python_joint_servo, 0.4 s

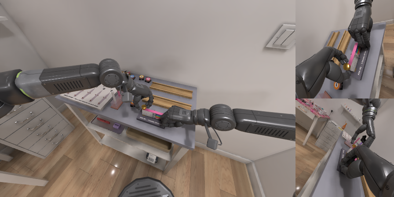R joints 110 77 -120 137 83 -14 -4, 368 -133 32, 20 37 -91, 44 80 42, 0, tips 15 41 121, 24 49 125, 6 48 125, -10 43 56, -22 42 51. L joints 107 27 -94 105 95 -52 7, 448 -42 85, 0 0 -100, -31 95 0, 28, tips 15 -25 124, 24 -68 126, 6 -68 125, -10 -40 66, -21 -39 59. Torso joints 209. Base. Head -8 38. Camera 141 -13 447, 70 -11 -71, -14 -99 2
right.servo_j([1.922, 1.351, -2.099, 2.394, 1.440, -0.247, -0.070])
right.gripper.move(0.000)
right.move_thumb(0.015, 0.041, 0.121)
right.move_index(0.024, 0.049, 0.125)
right.move_middle(0.006, 0.048, 0.125)
right.move_ring(-0.010, 0.043, 0.056)
right.move_little(-0.022, 0.042, 0.051)
left.servo_j([1.874, 0.469, -1.634, 1.825, 1.657, -0.908, 0.117])
left.gripper.move(0.028)
left.move_thumb(0.015, -0.025, 0.124)
left.move_index(0.024, -0.068, 0.126)
left.move_middle(0.006, -0.068, 0.125)
left.move_ring(-0.010, -0.040, 0.066)
left.move_little(-0.021, -0.039, 0.059)
torso.move(0.209)
base.move(0.000, 0.000, 0.000)
head.move(-0.140, 0.662)

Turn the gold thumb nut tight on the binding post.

right.servo_j([1.918, 1.349, -2.103, 2.391, 1.437, -0.242, -0.071])
right.move_thumb(0.015, 0.041, 0.122)
right.move_index(0.023, 0.047, 0.124)
right.move_middle(0.006, 0.047, 0.123)
right.move_ring(-0.011, 0.043, 0.056)
left.servo_j([1.875, 0.380, -1.603, 1.985, 1.147, -1.253, 1.187])
left.gripper.move(0.029)
left.move_middle(0.006, -0.068, 0.126)
left.move_ring(-0.010, -0.040, 0.065)
head.move(-0.139, 0.661)
